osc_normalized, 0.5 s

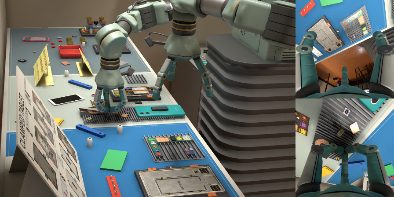R 548 -13 34, 0 0 -100, -3 100 0, 4, tips 0 -10 133, 9 5 133, -8 5 133. L 409 263 221, 0 0 -100, 0 -100 0, 142, tips 0 82 147, 71 -41 147, -71 -41 147. Base. Camera 786 1410 696, -23 -89 -39, -97 22 6

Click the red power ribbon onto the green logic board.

[-0.011, -0.017, 0.025, -0.002, 0.001, 0.041, 1.00, 0.000, 0.000, 0.000, 0.000, 0.000, 0.000, 0.000, 0.000, 0.000, 0.000, 0.000, 0.000, 0.000, 0.000, 0.000, -1.00, 0.000, 0.000, 0.000, 0.000, 0.000, 0.000, 0.000, 0.000, 0.000, 0.000, 0.000, 0.000]
